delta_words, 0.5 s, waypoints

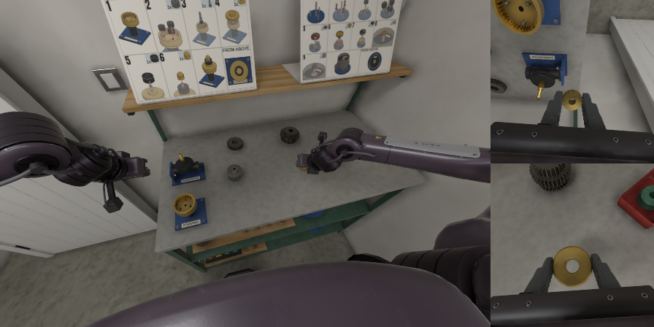R 258 546 436, 6 83 56, 99 1 -12, 56. L -329 417 297, -12 85 51, -98 -2 -20, 28. Base. Head -12 51. Camera 1498, 0 78 63, 100 0 0

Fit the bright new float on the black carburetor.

R left 187 up 38 away 7 ccw 19 close 6 L left 1 down 1 away 1 close 12 B500500500 E500500
